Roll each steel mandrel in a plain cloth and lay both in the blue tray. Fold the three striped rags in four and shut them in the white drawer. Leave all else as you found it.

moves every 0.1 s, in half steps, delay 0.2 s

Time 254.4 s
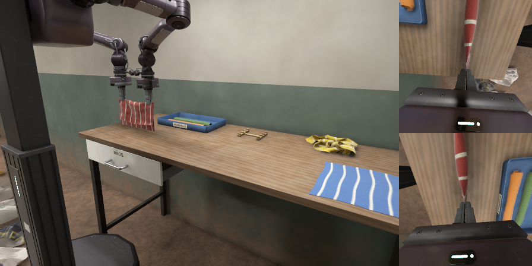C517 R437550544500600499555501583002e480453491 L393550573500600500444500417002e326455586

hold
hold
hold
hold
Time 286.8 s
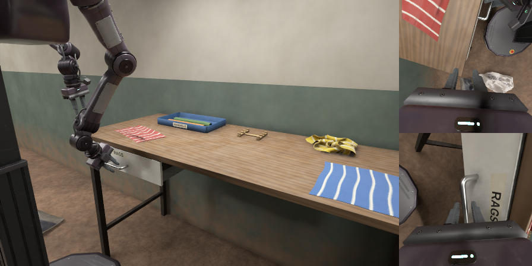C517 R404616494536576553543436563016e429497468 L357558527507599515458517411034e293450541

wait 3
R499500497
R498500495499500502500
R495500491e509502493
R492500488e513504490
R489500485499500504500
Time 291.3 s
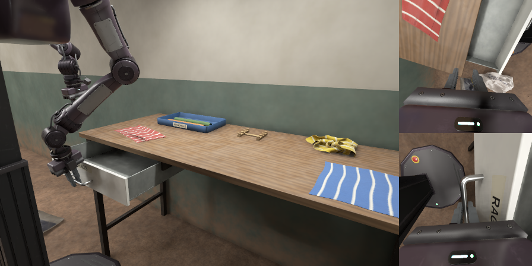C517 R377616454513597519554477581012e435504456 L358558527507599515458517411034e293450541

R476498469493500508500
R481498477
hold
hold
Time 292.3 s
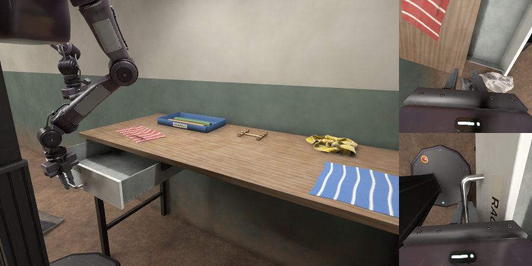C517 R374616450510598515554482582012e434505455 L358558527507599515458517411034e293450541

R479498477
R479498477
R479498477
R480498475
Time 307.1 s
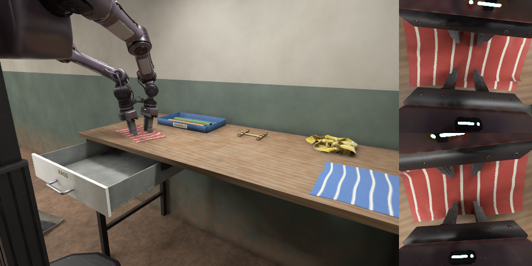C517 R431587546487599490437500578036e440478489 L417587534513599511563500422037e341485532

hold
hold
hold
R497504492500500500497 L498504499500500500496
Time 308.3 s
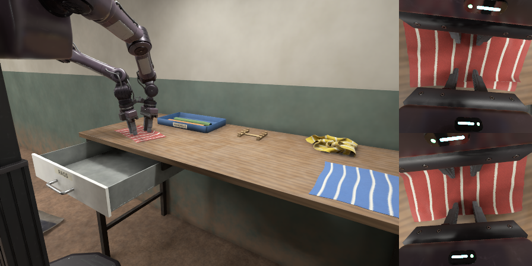C517 R431587546487598489437500578030e439478489 L417587534513599511563500422029e341485532

hold
R499504491500500500497 L498504499500500500496
hold
hold
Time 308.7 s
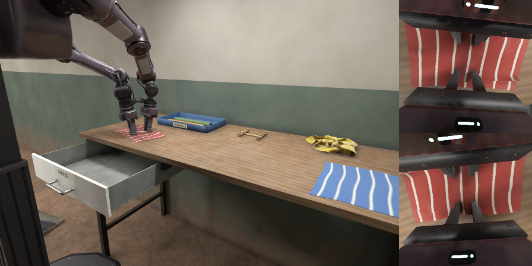C517 R431587546487599489437500578025e439478489 L417587534513599511563500422025e341485532

hold
R498504493500500500495 L498504499500500500495
hold
hold
hold
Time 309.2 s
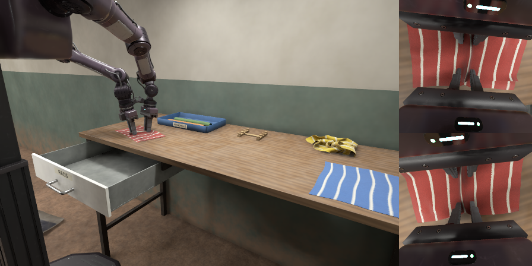C517 R431587546487599490437500578021e440478489 L417587534514598511563500422021e341485532

R499504491499500502495 L498504499500500500496
hold
hold
hold
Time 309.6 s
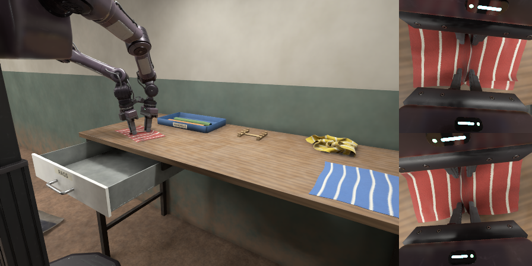C517 R431587546486598490437499578016e440478489 L417587534514598511563500422017e341485532

R498504493498500499496 L499504497500500500495
hold
hold
hold
R498506493500500500496 L496504499500500500497
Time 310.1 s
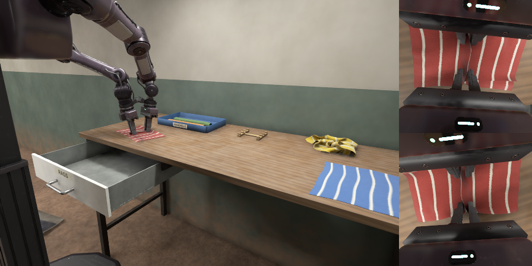C517 R431587546487598489437500578013e439479489 L417587534514598511563500422013e341485532

R498504493 L496504499500500500497
L496504499500500500497
hold
R498504493500500500497 L499504497
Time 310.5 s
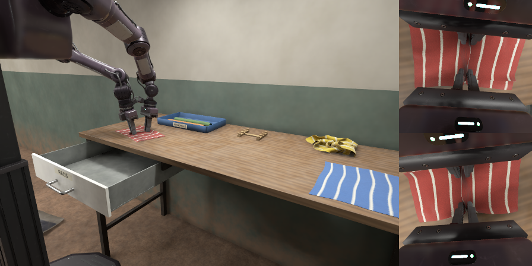C517 R431587546487598489437500578009e439478489 L417587534514598511563500422005e340485532

hold
hold
hold
hold
hold
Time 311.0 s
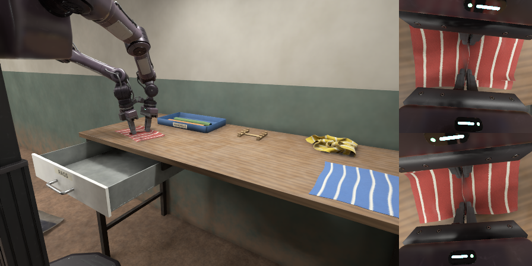C517 R431587546487598489437500578005e439478489 L417587534514598511563500422005e340485532

hold
hold
hold
hold
hold
hold
hold
R498506493
hold
R498504493
hold
L499506497
hold
L497504497
hold
R498506493
hold
R498504493
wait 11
R498506493
hold
R498504493
hold
hold
hold
hold
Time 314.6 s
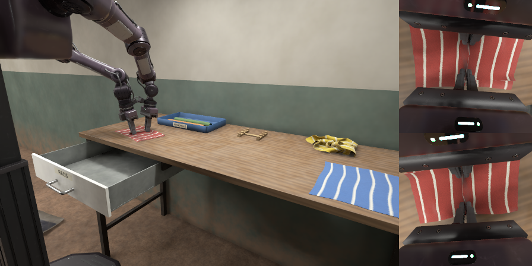C517 R431587546487598489437500578004e439478489 L417587534514598511563500422005e340485532

hold
hold
hold
hold
R498506493
hold
R498504493
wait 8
R498506493
hold
hold
R498502493 L498502499
R498500493 L498500499499502502500
R498494493 L497494497
R498486493 L497488497
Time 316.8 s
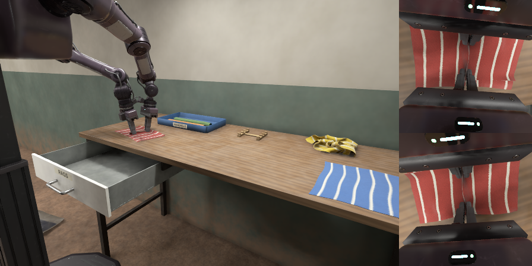C517 R431587546487598489437500578004e439478489 L417587534514598511563500422005e340485532

R500478494 L499478497
R498470493502502501500 L499472497
R498464493502502501495 L497466497500502500500
R500460494500502500500 L497462497
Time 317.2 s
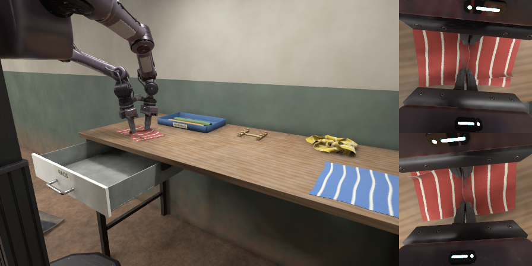C517 R431583545486598489438500578003e445475488 L417583534513599511562500422004e339484533

R498456493 L496458499499502502500
R496454494500502500500 L498454499499502502500
R497454492500504500500 L497454497500504500500
R498454493500504500500 L497454497e496476511
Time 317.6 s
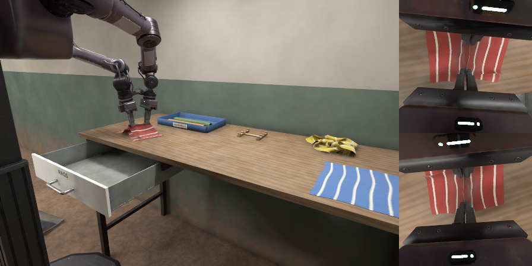C517 R431574545486598490439500579003e452469487 L416574534513599510561500421004e338480536

R498452493 L497454497500502500500e500474511
R497454492500502500500 L497454497500504500500
R495456490500506500500 L493456495500506500500
R493458486498510499500 L490458494500510500500
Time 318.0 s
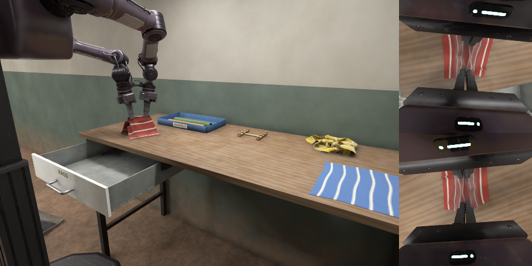C517 R431564544486599490441499580002e457464485 L416564533514599510559500419004e337475538

R487460480498516499500 L481462488500516500500
R480464475500522500500e524480482 L475464488500522500500
R476468469500526500500e526478482 L470468484500526500500e475468514
R473472466500528500500e524486482 L466472482500528500500e474460516
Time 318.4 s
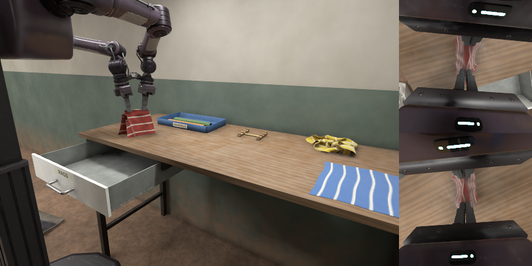C517 R429555540485599492451500587002e464460481 L413555532515599508549500413004e332471541

R466480461499528502500 L461480480499528502500e470474512
R462486461499528502500 L458486477499526502500e467484508
R455496456500526500500 L455494472498526499500
R449500454500526500500 L452498470498526499500
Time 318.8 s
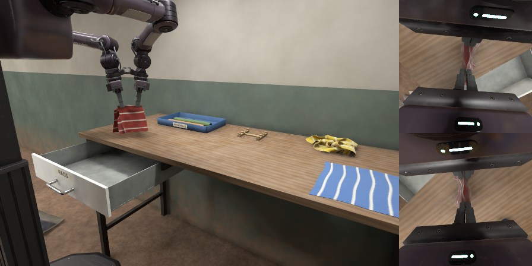C517 R422551532483598495470500595002e470458476 L405551528516599505530500405004e325464543

R447500453500526500500 L449500471500526500500
R447500453498526499500 L449502471500526500500
R449502454498526499500 L452502470500526500500
R449502454500526500500 L452500470500526500500
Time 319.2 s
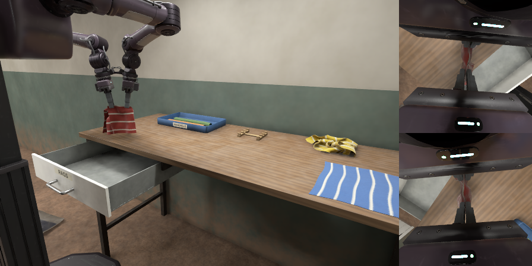C517 R411551523483599498490500599002e472462473 L394551522517599501510500400004e315464544

R449502454499526502500 L452500470500526500500
R449500454499526502500 L450502469499526502500
R450500452500526500500 L450502469499526502500
R450502452500526500500e488514508 L452500468500526500500
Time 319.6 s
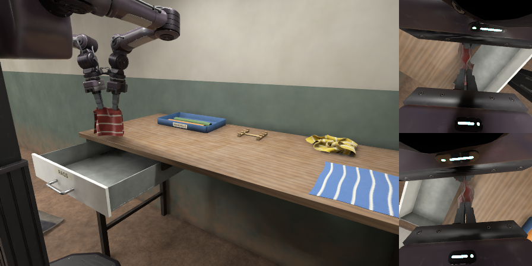C517 R401551514482598501507500600002e472466472 L385551516517599499492500400004e308464544

R447502453500526500500e483506517 L452500468500526500500
R449502454500526500500e478494524 L452502470500526500500
R451500455500526500500e475496525 L451502472498526499495
R451500455500526500500e472508523 L450500469498526499500
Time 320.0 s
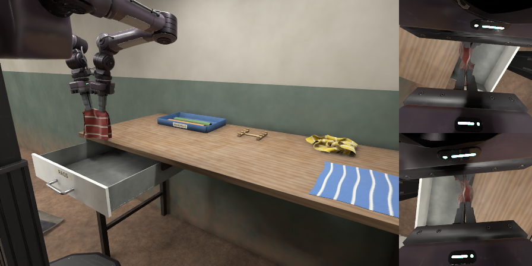C517 R388552503483598505529500596002e468468476 L373551509516599495470500405004e297463542

R453502456500526500500e465498529 L453500471500524500500
R458502460500524500500e464492531 L459500473500522500500
R471500469500516500500 L471500480499516502500
R483500478500510500500 L481500488499510502500
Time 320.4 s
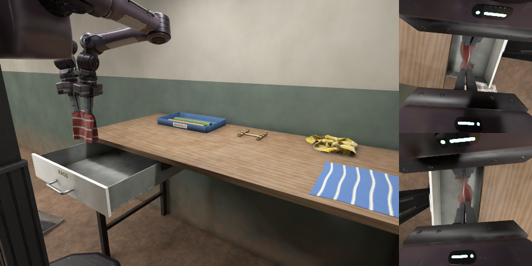C517 R378552494485598509547500588002e460468482 L362552503515598491453499412003e288463539

R494500489500506500500 L492500493
L500500496502502501500
R501498496
hold
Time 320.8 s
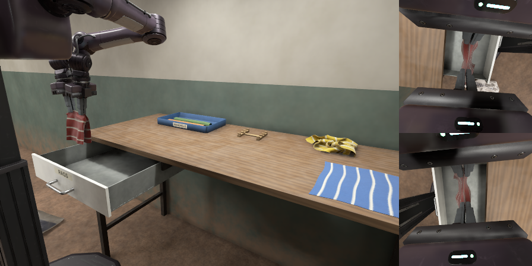C517 R376552491485598509551500586002e457469484 L360552502514599490449499414003e286463539

L499498497
hold
hold
R504498495
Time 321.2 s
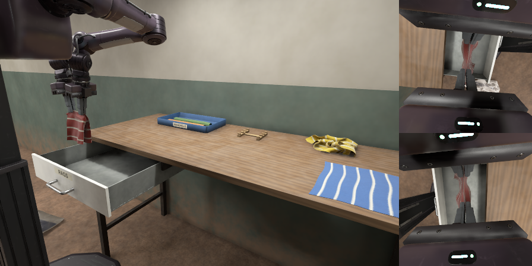C517 R375552491485598509551500586002e457469484 L360552502514599491449499414003e286463538

hold
hold
R501500496
hold
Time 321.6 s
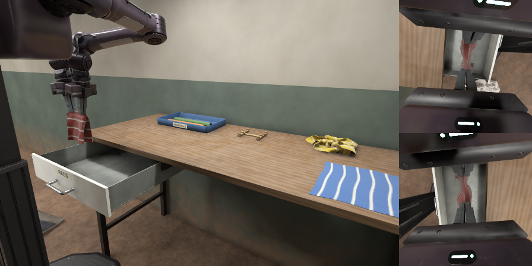C517 R376552491485598509551500586002e458469483 L360552502514599491449499414003e286463538

hold
hold
hold
hold
